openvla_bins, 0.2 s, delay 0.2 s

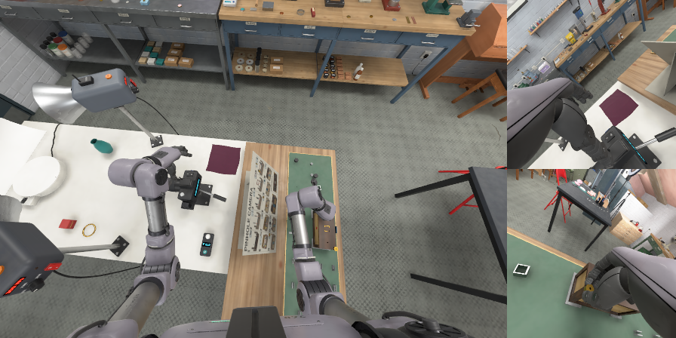R 320 194 811, 0 36 93, 94 31 -12, 10, tips 16 35 124, 22 59 125, 5 60 124, -12 42 56, -28 39 51. L -285 -9 669, 0 36 93, -29 89 -34, 96, tips 15 12 123, 26 -105 124, 5 -106 125, -16 -106 122, -40 -102 103. Base. Head -3 69. Camera 939, 0 -36 -93

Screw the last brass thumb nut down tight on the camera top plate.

128 128 128 127 129 130 0 128 128 128 128 128 128 128 128 128 128 128 128 128 128 128 128 128 128 128 128 128 255 128 128 128 128 128 128 128 128 128 128 128 128 128 128 128 128 128 128 128 128
